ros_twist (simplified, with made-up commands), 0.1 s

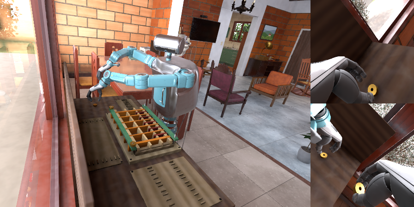R 527 -316 132, 0 0 -100, 100 -1 0, 23, tips 15 27 124, 24 65 125, 6 65 125. L 626 -136 35, 0 0 -100, -96 27 0, 40, tips 15 -20 124, 24 -75 125, 6 -74 125. Base. Camera 840 1109 586, -47 -79 -40, -88 46 13

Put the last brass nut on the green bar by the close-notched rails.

right_twist: {linear: {x: 0.000, y: 0.000, z: 0.000}, angular: {x: 0.00, y: 0.00, z: 0.00}}
right_gripper: {position: 0.009}
right_thumb: {thumb_x: 0.000, thumb_y: 0.000, thumb_z: 0.000}
right_index: {index_x: 0.000, index_y: 0.000, index_z: 0.000}
right_middle: {middle_x: 0.000, middle_y: 0.000, middle_z: 0.000}
left_twist: {linear: {x: -0.004, y: 0.007, z: -0.094}, angular: {x: 0.00, y: 0.00, z: 0.00}}
left_gripper: {position: 0.040}
left_thumb: {thumb_x: 0.000, thumb_y: 0.000, thumb_z: 0.000}
left_index: {index_x: 0.000, index_y: 0.000, index_z: 0.000}
left_middle: {middle_x: 0.000, middle_y: 0.000, middle_z: 0.000}
cmd_vel: {linear: {x: 0.000, y: 0.000}, angular: {z: 0.00}}
